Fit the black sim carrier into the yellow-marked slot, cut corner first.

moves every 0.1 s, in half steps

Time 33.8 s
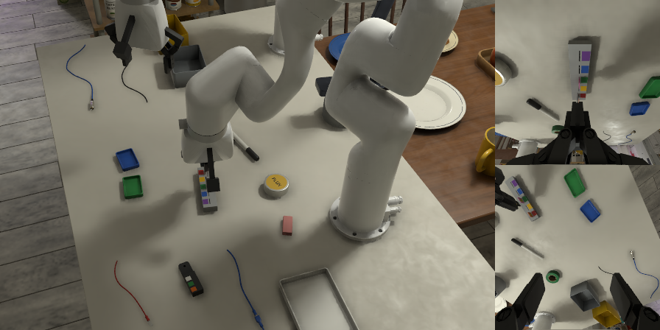C545 R453680508502600497405503531089e519597591 L484715470495594534401500485000e569593462

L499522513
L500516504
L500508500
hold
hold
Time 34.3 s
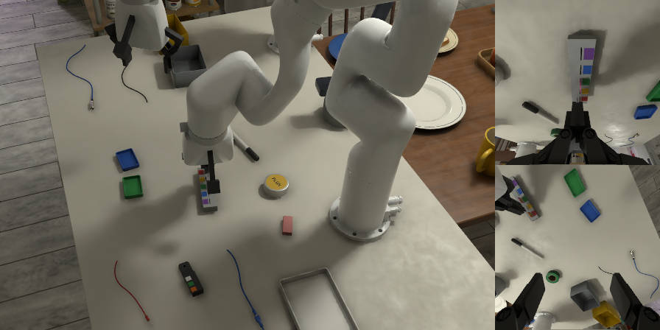C545 R453680508502600497405503531089e519597591 L484718472495594534401500485000e566593460

hold
R506516487502508482500
R513536475504516463500
R521556466510522445500
R529560457513524437500
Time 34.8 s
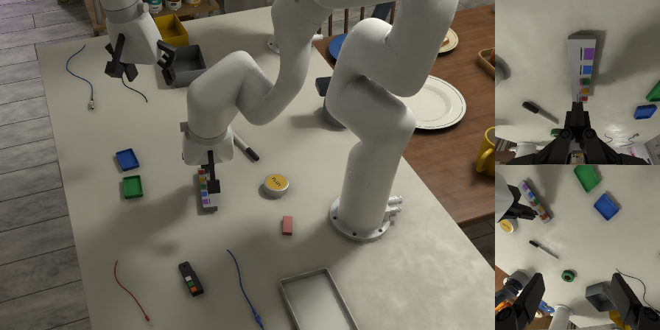C545 R455686504522598498411521540089e510602584 L484718472495594534401500485000e566593460

R537564455517526431500
R537566462521526431500
R536562468521522435500
R539558475519518442500
R532548482519514450500
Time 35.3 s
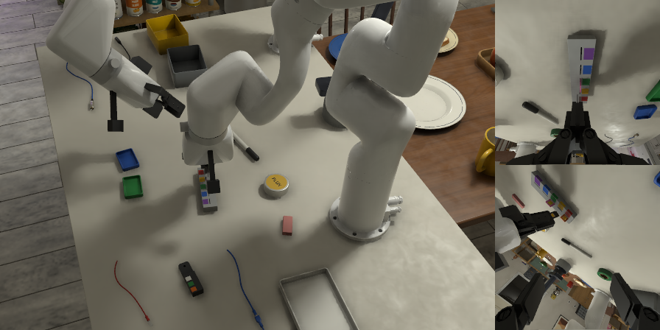C545 R465702494572569503445555563089e488629569 L484718472495594534401500485000e566593460

R523538489518512459500
R518528494513508471500
R513518498507504481500
hold
hold
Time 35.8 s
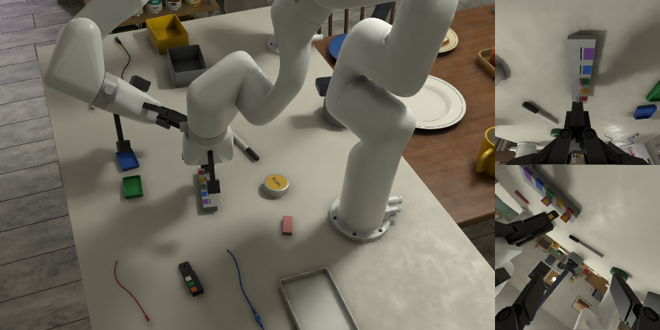C545 R468707493584554505458558570089e482647565 L484718472495594534401500485000e566593460

hold
hold
hold
L500502500493500500500
L499502502485500498500
L498502503479500496500
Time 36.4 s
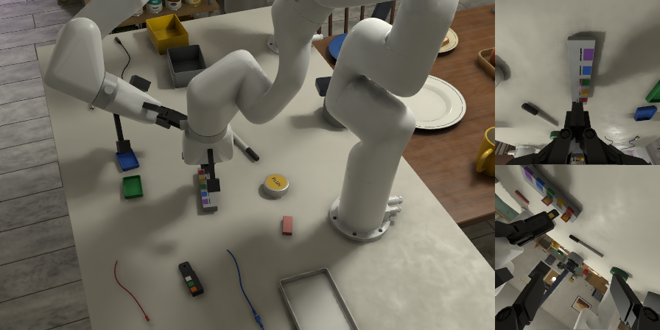C545 R468707493584554505458558570089e482647565 L484718472495595531401500485000e566593461

L498500503476500497500
L501500503478500498500
L501500503482500498500
hold
hold
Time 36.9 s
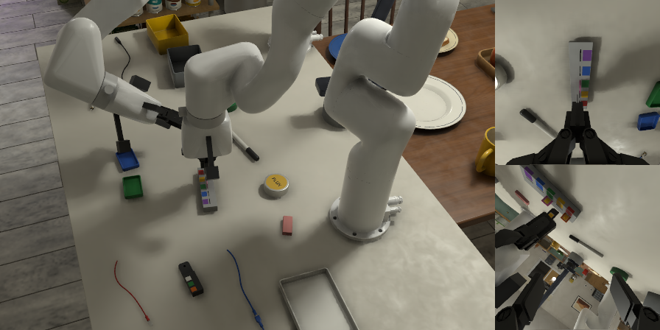C545 R468707493584554505458558570089e482647565 L484719473497599514401500485000e567593463

hold
L500502500
L498508499
L498510499
L498510499
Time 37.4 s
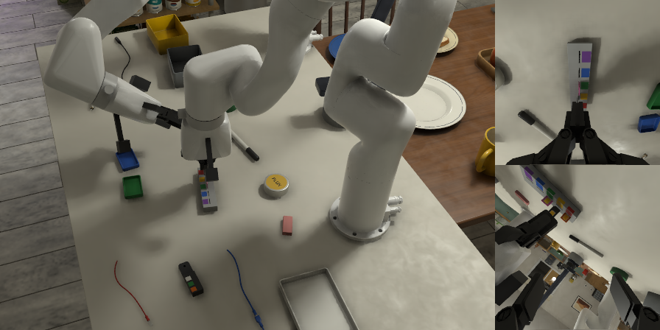C545 R468707493584554505458558570089e482647565 L484720473497599514401500485000e565593462

hold
L498504499
hold
L497502498
L496502500
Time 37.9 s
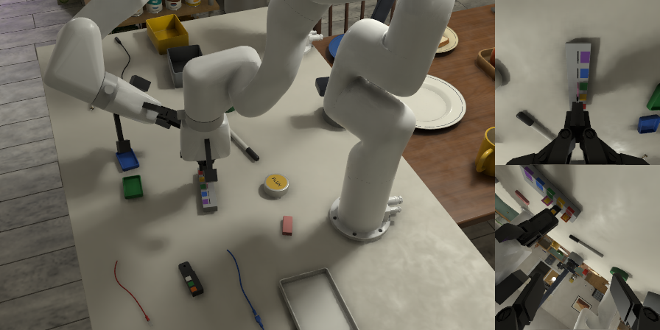C545 R468707493584554505458558570089e482647565 L483720473497599514401500485000e564593461

hold
L496502502
L495504504500500500500
hold
L502506504
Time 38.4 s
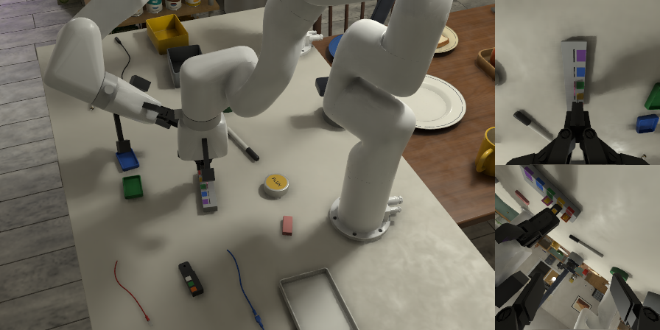C545 R468707493584554505458558570089e482647565 L482720473497599514401500485000e563593460

L503508502
L505510503
L505512503
L506514501
L500500500500500500500
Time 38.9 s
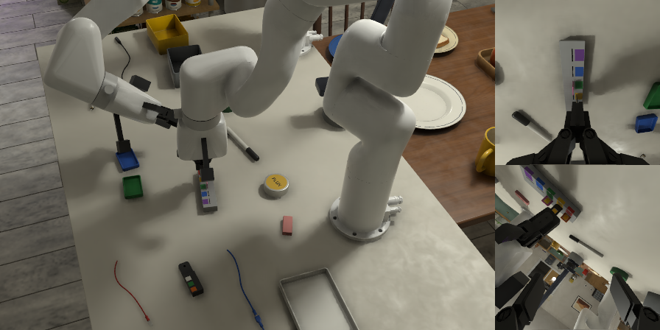C545 R468707493584554505458558570089e482647565 L481720473497599514401499485000e562593460

hold
hold
hold
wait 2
L500498500
L503496499
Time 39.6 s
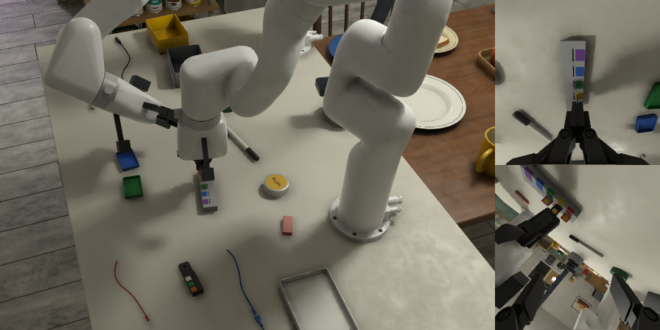C545 R468707493584554505458558570089e482647565 L482720473497599514401499484000e562593460

L506496499
L508498498
L508500498
L506500499
hold
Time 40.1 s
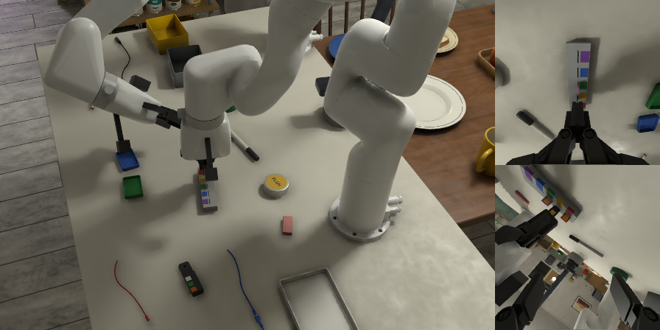C545 R468707493584554505458558570089e482647565 L483720473497599514401499484000e565593462

hold
hold
L500502500501502498500
L500504500
hold
L500502500
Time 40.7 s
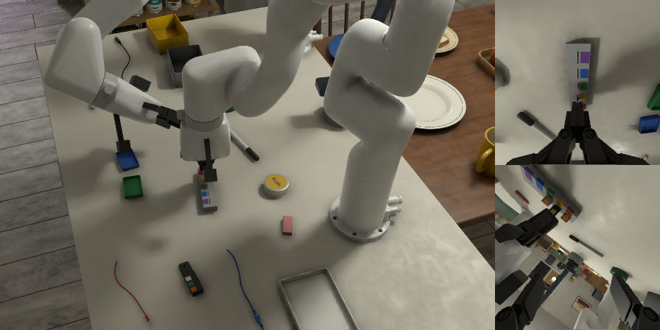C545 R468707493584554505458558570089e482647565 L483720473498599514401500485000e564593461

L500502500
L500502500
L497502501
hold
hold
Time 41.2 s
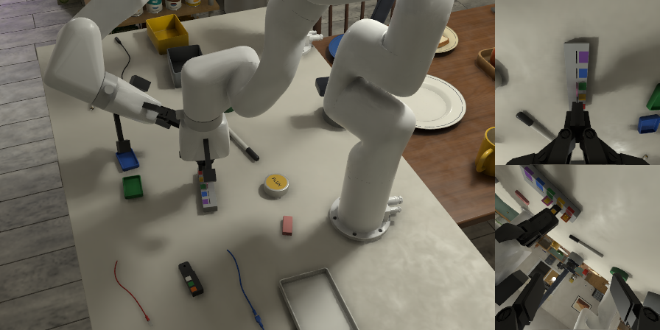C545 R468707493584554505458558570089e482647565 L483720473498599514401500485000e563593461

L500502500
hold
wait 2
L501502503
hold
L501504503
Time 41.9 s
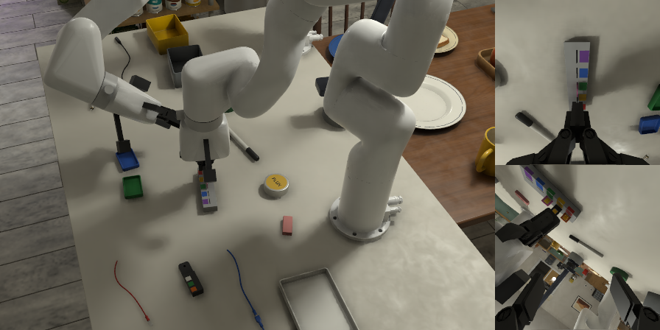C545 R468707493584554505458558570089e482647565 L483721473498599514401500485000e563593460

L500504500
L500506500
L500504500
L500504500
hold
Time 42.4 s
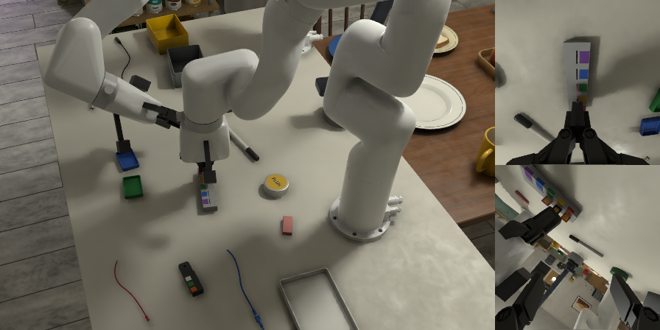C545 R468707493584554505458558570089e482647565 L483722473498599514401500485000e561593459

L500502500
hold
hold
L500500500500500500510
L500500500500500500507
hold
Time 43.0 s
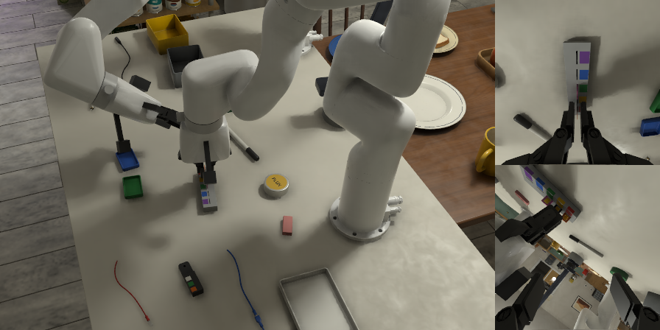C545 R468707493584554505458558570089e482647565 L483722473498599514401500485012e561593459

hold
hold
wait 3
L501500498511500502500
L501498498521500504500
L502500497528500503500
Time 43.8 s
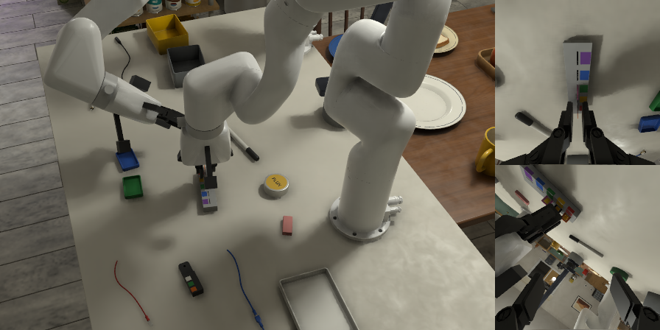C545 R468707493584554505458558570089e482647565 L483722473496597523401500485013e561592458

L499500497526500504500
L500502496517498503500
hold
L502502501503500499500
hold
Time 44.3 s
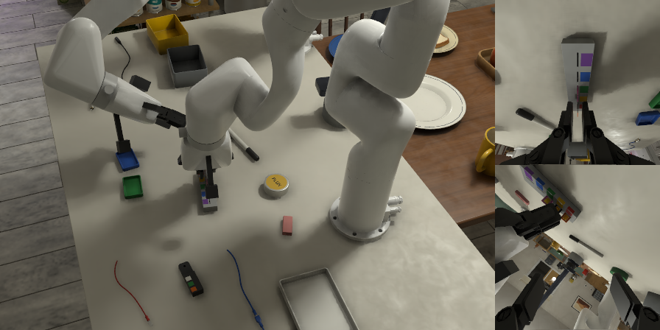C545 R468707493584554505458558570089e482647565 L483722472495594533401500485013e560592456

hold
L498498499500500500487
hold
hold
L500500500
hold
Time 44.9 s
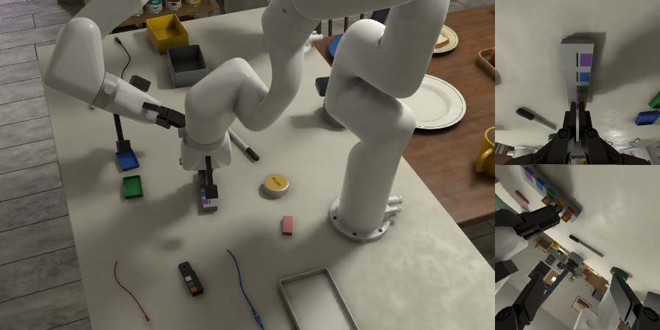C545 R468707493584554505458558570089e482647565 L483722472495594533401500485001e560592456

hold
hold
hold
hold
hold
L500502500
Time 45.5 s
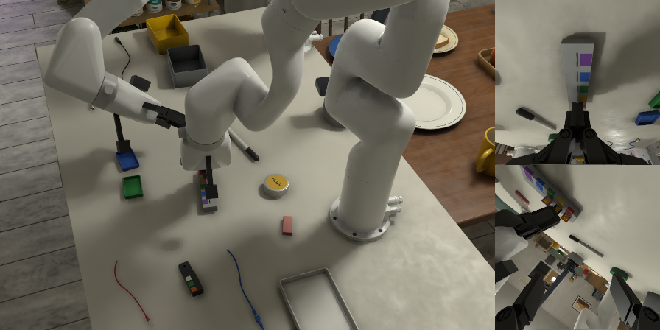C545 R468707493584554505458558570089e482647565 L483722472495594533401500485000e560592456

hold
hold
L502502501500500500514
hold
hold
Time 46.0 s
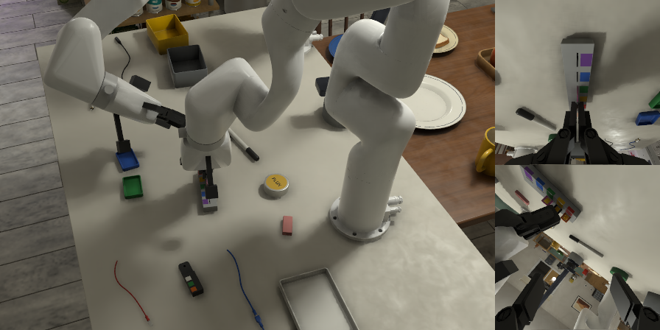C545 R468707493584554505458558570089e482647565 L483722472495594533401500485006e560592456

L500502500
hold
hold
hold
hold
L500472500500500500516
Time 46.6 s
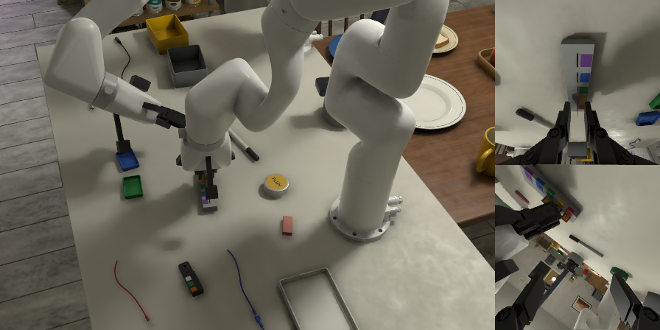C545 R468707493584554505458558570089e482647565 L483722472495594533401500485020e559592456

L501440498
L499410497
L501398494
L500398493
L501412491
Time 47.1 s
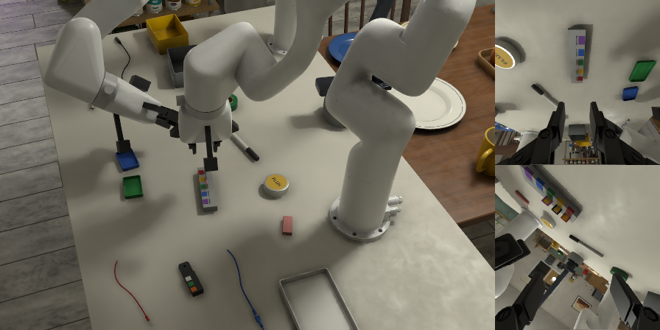C545 R468707493584554505458558570089e482647565 L483700471494594533401499485036e580596469

L501438494
L500456496
L502480497
hold
hold
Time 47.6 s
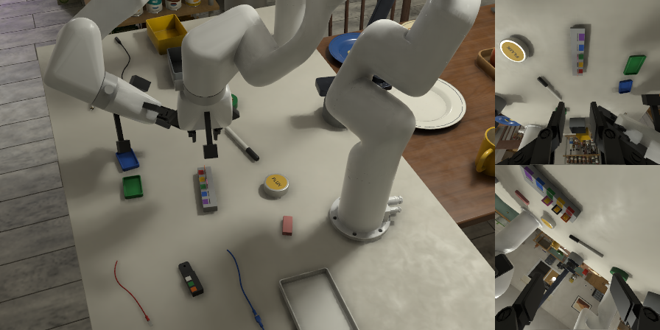C545 R468707493584554505458558570089e482647565 L484693470495594533401500485036e585598471

hold
hold
hold
hold
hold
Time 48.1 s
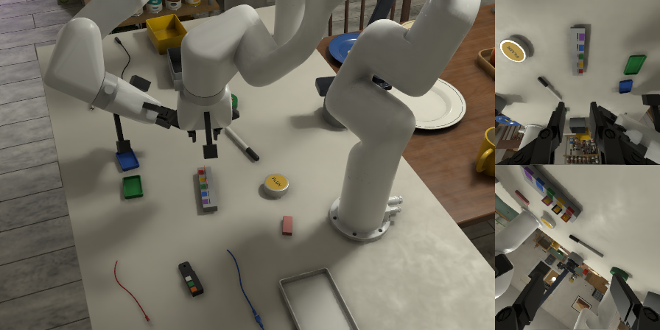C545 R468707493584554505458558570089e482647565 L484693470495594533401500485036e584598471

hold
hold
hold
hold
hold
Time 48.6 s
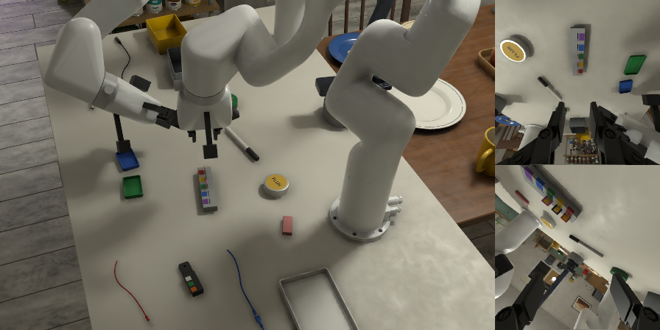C545 R468707493584554505458558570089e482647565 L484693470495594533401500485036e584598471

done
